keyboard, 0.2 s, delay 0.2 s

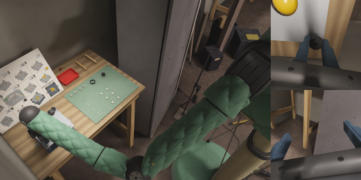R 548 1290 892, -97 14 17, 11 -34 93, 110. L -416 1013 498, 1 100 0, 65 0 -76, 25. Base. Camera 1983, 2 78 63, 100 -3 0

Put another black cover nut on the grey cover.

L> a3 f4 s5 q2 x25
